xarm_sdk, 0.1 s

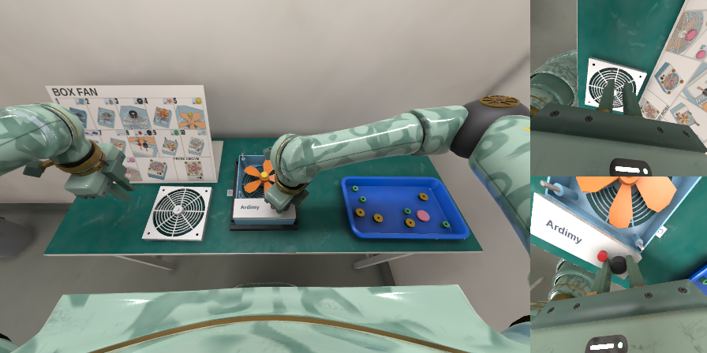R 357 -58 89, 0 2 -100, 70 -72 -1, 26. L 378 341 141, -1 0 -100, 100 -1 -1, 16. Base. Camera 153 -1 564, 53 -1 -85, -2 -100 0
right.set_servo_cartesian([357.4, -57.8, 89.1, -179.5, -0.8, 44.0])
right.set_gripper_position(204)
left.set_servo_cartesian([377.8, 340.6, 141.4, -179.5, 0.3, 89.2])
left.set_gripper_position(120)
base.move(0.0, 0.0, 0.0)

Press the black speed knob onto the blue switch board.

right.set_servo_cartesian([356.8, -58.3, 91.1, -179.6, -0.6, 44.0])
right.set_gripper_position(5)
left.set_servo_cartesian([377.6, 340.4, 141.4, -179.5, 0.3, 89.2])
base.move(-0.1, -0.2, 0.0)
